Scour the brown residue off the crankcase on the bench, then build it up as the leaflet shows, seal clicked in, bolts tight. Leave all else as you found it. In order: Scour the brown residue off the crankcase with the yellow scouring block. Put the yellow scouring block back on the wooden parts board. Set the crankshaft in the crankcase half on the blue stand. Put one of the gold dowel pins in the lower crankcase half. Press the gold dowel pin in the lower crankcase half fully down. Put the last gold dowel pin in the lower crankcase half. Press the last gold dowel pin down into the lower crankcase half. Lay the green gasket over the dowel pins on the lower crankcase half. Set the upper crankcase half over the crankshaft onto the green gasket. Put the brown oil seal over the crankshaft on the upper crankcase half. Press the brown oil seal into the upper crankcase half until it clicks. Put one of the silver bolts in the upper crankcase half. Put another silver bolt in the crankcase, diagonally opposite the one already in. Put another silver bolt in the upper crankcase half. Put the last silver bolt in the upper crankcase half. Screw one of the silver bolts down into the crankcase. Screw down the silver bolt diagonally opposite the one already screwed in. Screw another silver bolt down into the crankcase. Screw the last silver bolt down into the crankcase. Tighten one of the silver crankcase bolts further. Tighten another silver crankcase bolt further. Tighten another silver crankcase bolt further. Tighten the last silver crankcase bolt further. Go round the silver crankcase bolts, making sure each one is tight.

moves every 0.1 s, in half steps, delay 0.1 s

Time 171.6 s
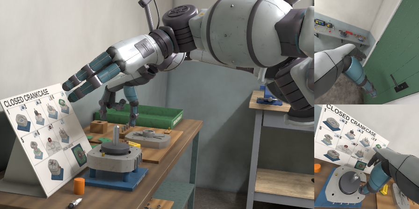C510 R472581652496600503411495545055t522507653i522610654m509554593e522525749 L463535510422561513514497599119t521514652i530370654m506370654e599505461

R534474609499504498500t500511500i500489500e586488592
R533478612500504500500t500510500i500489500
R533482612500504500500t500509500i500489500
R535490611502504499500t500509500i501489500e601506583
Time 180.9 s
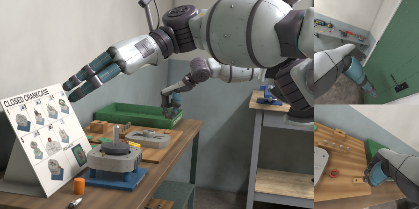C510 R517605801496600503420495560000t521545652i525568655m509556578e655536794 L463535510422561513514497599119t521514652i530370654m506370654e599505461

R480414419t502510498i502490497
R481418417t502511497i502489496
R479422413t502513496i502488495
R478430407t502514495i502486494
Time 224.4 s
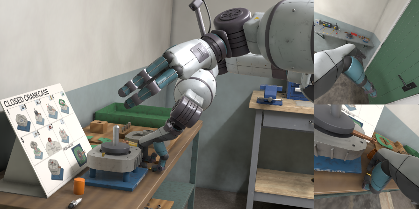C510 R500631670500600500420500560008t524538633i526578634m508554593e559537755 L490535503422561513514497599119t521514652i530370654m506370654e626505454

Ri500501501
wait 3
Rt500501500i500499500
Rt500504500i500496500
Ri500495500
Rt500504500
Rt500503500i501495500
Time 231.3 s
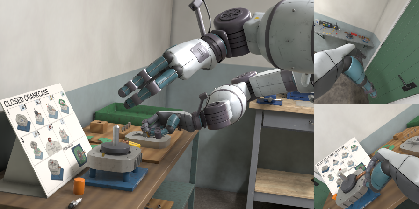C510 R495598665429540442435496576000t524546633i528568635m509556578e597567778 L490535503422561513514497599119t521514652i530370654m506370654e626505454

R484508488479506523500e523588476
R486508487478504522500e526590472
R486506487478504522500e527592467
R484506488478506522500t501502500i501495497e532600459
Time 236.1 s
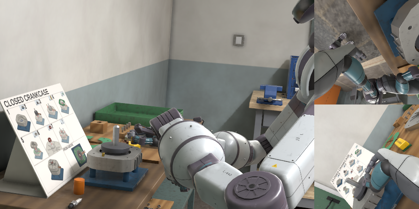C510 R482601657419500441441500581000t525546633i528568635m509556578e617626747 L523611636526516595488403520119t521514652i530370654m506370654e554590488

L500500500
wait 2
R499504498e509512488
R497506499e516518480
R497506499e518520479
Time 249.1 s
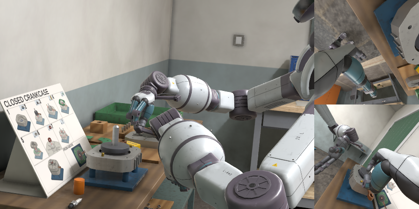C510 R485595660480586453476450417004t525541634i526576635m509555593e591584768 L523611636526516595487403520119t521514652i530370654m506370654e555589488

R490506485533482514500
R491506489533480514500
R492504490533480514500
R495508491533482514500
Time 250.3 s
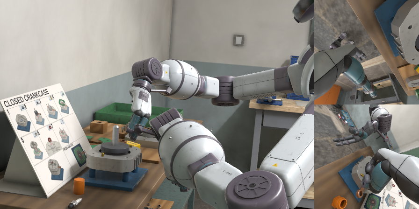C510 R481600657466594495513500401004t525541634i526576635m509555593e571570760 L523611636526516595487403520119t521514652i530370654m506370654e555589488

R497508499497500502500
R494516497495502503500
R494520497495502503500
R495516498497502502500
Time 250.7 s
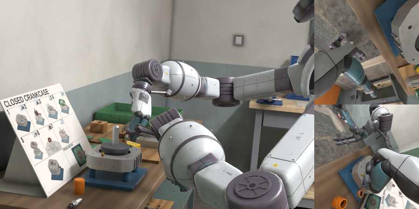C510 R481602656465593494512499401004t525541634i526576635m509555593e572572760 L523611636526516595487403520119t521514652i530370654m506370654e555589488

R497514499
R499512498
R500512500
R500512500
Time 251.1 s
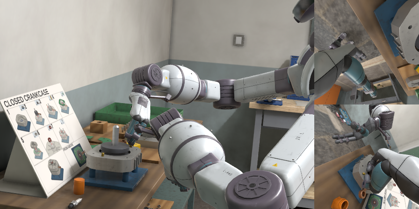C510 R480605656464593493512497401004t525541634i526576635m509555593e573574760 L523611636526516595487403520119t521514652i530370654m506370654e555589488

hold
hold
hold
hold
hold
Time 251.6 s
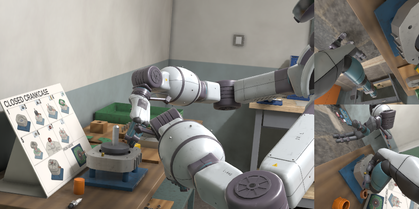C510 R480606656464593493512497401004t525541634i526576635m509555593e573574760 L523611636526516595487403520119t521514652i530370654m506370654e555589488

R500502500
hold
R500504500
R499504498
R499504498
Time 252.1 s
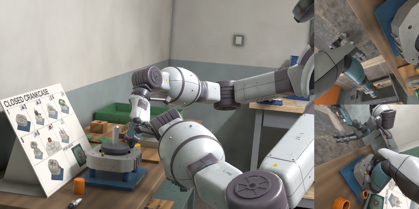C510 R480607656464593493512497401004t525541634i526576635m509555593e573574760 L523611636526516595487403520119t521514652i530370654m506370654e555589488

R499504498
R500506500t499500499
R500500500
hold
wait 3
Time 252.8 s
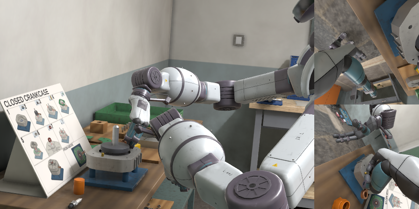C510 R480607656464593493512497401004t524541633i526576635m509555593e573575760 L523611636526516595487403520119t521514652i530370654m506370654e555589488

hold
Rt500501500i500499500
R498500501499502503500t500504500i500495500
hold
Rt500504500i500495500
Rt500503500i500495500
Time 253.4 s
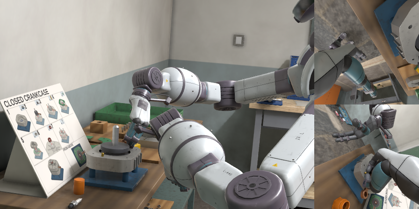C510 R480607656463593493511497401000t524544633i527571635m509555593e574575760 L523611636526516595487403520119t521514652i530370654m506370654e555589488

Rt500503500i500495500
Rt500503500i500495500
Rt501500500i500499500
Rt501502498i501498498m500500498
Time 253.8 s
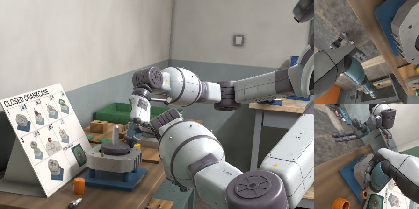C510 R480607656463593493511497401000t524546634i527568636m509555593e574575760 L523611636526516595487403520119t521514652i530370654m506370654e555589488

Rt501504497i501496497m500499496
hold
R500502500m500500496
Rt500504499i500497499m500500496
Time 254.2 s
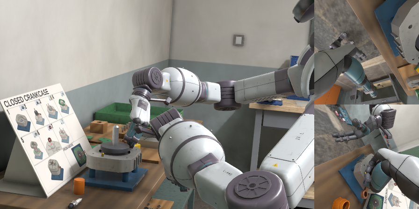C510 R480607656463593493511497401000t524545633i528568635m509554589e574575760 L523611636526516595487403520119t521514652i530370654m506370654e555589488

Rt500502499i500498499m500500496
Rt500503499m500500496
Rt501504498i501497498
R500500500t501505498i501496498m500500497
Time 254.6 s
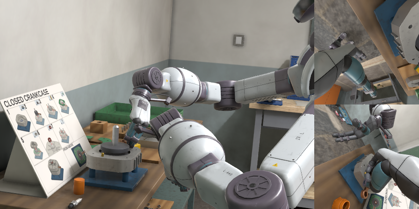C510 R480607656463593493511497401000t524545633i527568635m509554584e574575760 L523611636526516595487403520119t521514652i530370654m506370654e555589488

R500496500m500501497
R500494500m500501497
R500492500t500503499i500498499
R500492500m500500501
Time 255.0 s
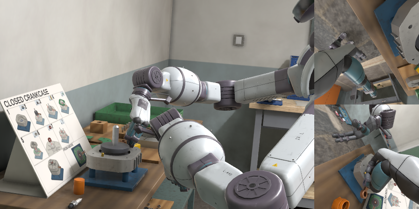C510 R480606656463593493511497401000t524546633i528568635m509555581e574575760 L523611636526516595487403520119t521514652i530370654m506370654e555589488

R500492500
Rm500500503
hold
R500500500
hold
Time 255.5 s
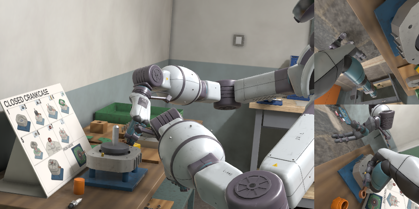C510 R480605656463593493511497401000t524546633i527568635m509555583e573574760 L523611636526516595487403520119t521514652i530370654m506370654e555589488

hold
R500490500
R500482500
R500476500
R502478499502498499500
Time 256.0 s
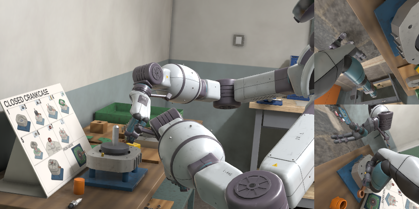C510 R480603656463593493511497401000t524546633i527568635m509555583e573573760 L523611636526516595487403520119t521514652i530370654m506370654e555589488

R503476501
R504478503
R502486503496504497500
R502492503490506494500
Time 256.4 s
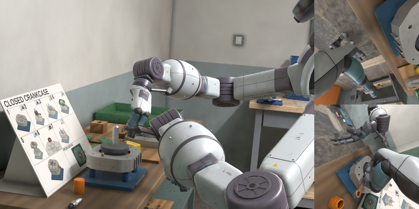C510 R481598656463593493511498401000t524546633i527568635m509555583e572571760 L523611636526516595487403519119t521514652i530370654m506370654e555589488

R500496504483510491500
R501496506479512491500
R501498506476514490500
R504496507473514488500
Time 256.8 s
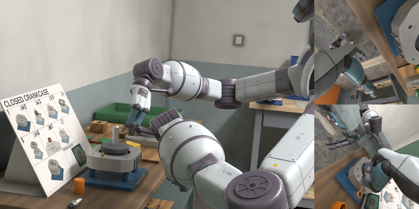C510 R481597657468593485504485401000t524546633i527568635m509555583e575573762 L523611636526516595487403520119t521514652i530370654m506370654e555589488

R504496507472514486500
R505496509470516487500
R505498509470516487500t500504498i500497499
R505496509473516488500m500500498
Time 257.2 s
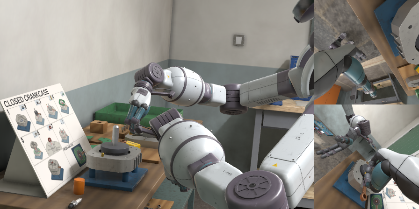C510 R482596657474592470491466406000t524546633i527568635m509555583e581579764 L523611636526516595487403520119t521514652i530370654m506370654e555589488

R505496509473516488500t501505497i501496498m500500497
R507498508472516486500t501503498i501498499
R507498508470516487500m500499500
R507498508470516487500i500498499m500500501
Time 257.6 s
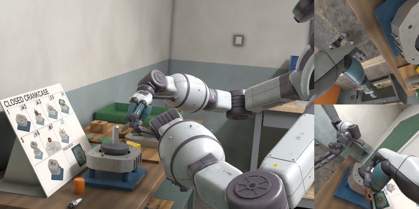C510 R483595658478586455477450416000t524546633i528568636m509555581e588584766 L523611636526516595487403520119t521514652i530370654m506370654e555589488

R507498508471516489500i500497499m500500502
R507500508472516486500
R506500506472516486500t500501500i500498499
R506500506472516486500t500501500i500498499
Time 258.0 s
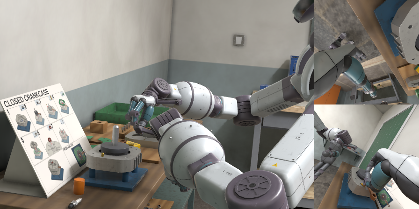C510 R485594659479579442465439429000t525548632i528566635m509555582e596590767 L523611636526516595487403520119t521514652i530370654m506370654e555589488

R506500506471516489500t500502500i501497499m500500499
R504502507471518489500t500503499m500500498
R503502505470518487500i501496498m500501497
R504502503472516486500t500504499i500496498
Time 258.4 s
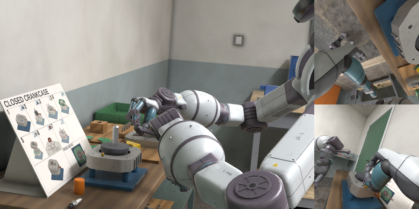C510 R486594660478566428450430450000t525549632i528565635m509555581e604597767 L523611636526516595487403520119t521514652i530370654m506370654e555589488

R504504503473516488500t500501500i500499499m500501498
R504504503473516488500i500499500m500499501
R504504503473518488500m500499503
R503502501474520487500t500501500i500499500m500499504
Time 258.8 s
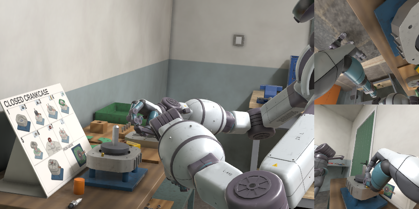C510 R486594661476555420440427468000t524549632i528565635m509556579e611603766 L523611636526516595487403520119t521514652i530370654m506370654e555589488

R503504501478524485500i500499499m500500504
R503502498482526485500m500500503
R503502496484526484500t500501500
R501502497485526485500i500498499
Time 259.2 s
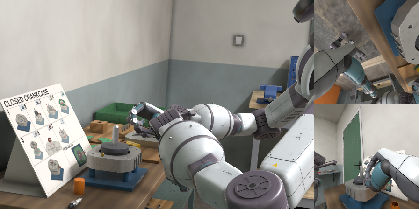C510 R486594660467544417428431492000t524549633i528566635m509555584e617603767 L523611636526516595487403520119t521514652i530370654m506370654e555589488

R502504499484526484500e492432539
R502504499484528484500
R501506497484528484500e486456519
R500506496484526484500
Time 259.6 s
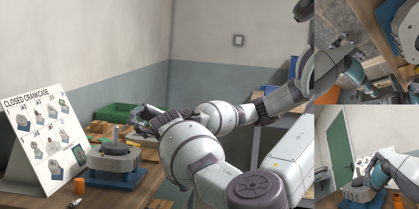C510 R486594660456539419421440514000t524548633i528565635m509555585e616591775 L523611636526516595487403519119t521514652i530370654m506370654e555589488

R498506497486526483500
R498506497486528483500
R497508495486528483500
R498506492484526484500
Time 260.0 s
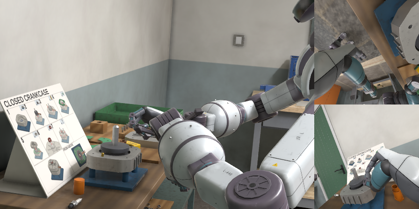C510 R485596660445536424419453536000t524548633i528565635m509555585e613587776 L523611636526516595487403520119t521514652i530370654m506370654e555589488

R496504493484526484500
R496506493486528483500
R494506494486528483500
R496504493485528485500
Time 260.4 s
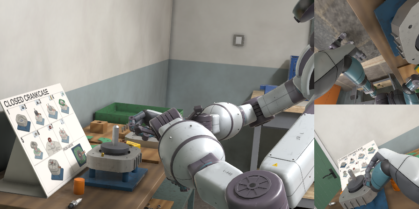C510 R484597659436535432423467555000t524548633i528565635m509555585e609591773 L523611636526516595487403520119t521514652i530370654m506370654e555589488

R496504493485528485500e469530469
R498506492484526484500
R498504492486524483500
R497504495487524484500
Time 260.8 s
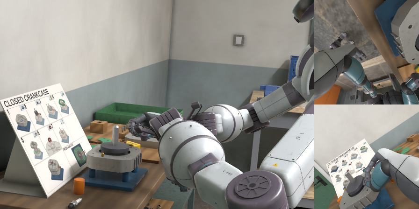C510 R483598658428535440432482571000t524548633i528565635m509555585e603597767 L523611636526516595487403520119t521514652i530370654m506370654e555589488

R498502497489520488500
R498502497491516491500
R496502497494512494500
R496506497e487506489
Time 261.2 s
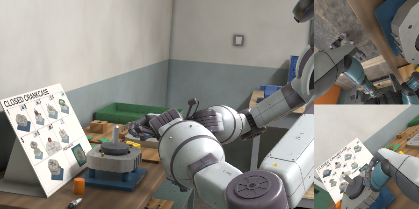C510 R483599658424537447441493580000t524548633i528565635m509555585e599602760 L523611636526516595487403520119t521514652i530370654m506370654e555589488

R496510497e495502496
R497516499e501504497
R500518500e505506497
R500518500e503506498
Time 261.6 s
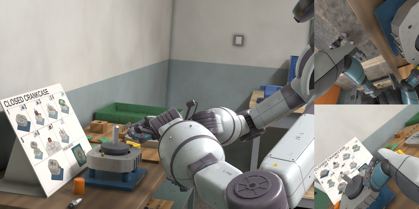C510 R482601658423537448442494581000t524548633i528565635m509555585e598604759 L523611636526516595487403520119t521514652i530370654m506370654e555589488

hold
R500504500
hold
hold
hold
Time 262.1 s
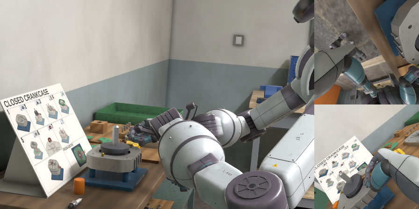C510 R482603658423537448442494581000t524548633i528565635m509555585e598605759 L523611636526516595487403520119t521514652i530370654m506370654e555590488

R500488500
R500474500
R500462500
R500462500e485484502
R500464500e483482503
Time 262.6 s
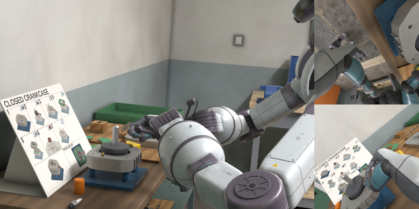C510 R482598658423537448442494581000t524548633i528565635m509555585e597604759 L523611636526516595487403520119t521514652i530370654m506370654e555590488

R500468500e485484502
R500482500
hold
hold
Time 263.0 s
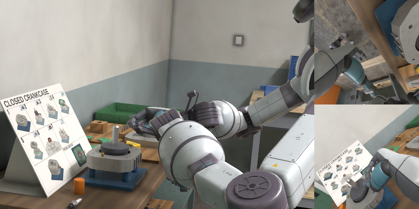C510 R482592658423537448442494581000t524548633i528565635m509555585e594601759 L523611636526516595487403520119t521514652i530370654m506370654e555590488

Ri500499500
Rt500497504i498505507m500500501
Rt500484515i496525518m500500502
Rt492459521i494549519m500500503
Rt499450516i495553510m500501504
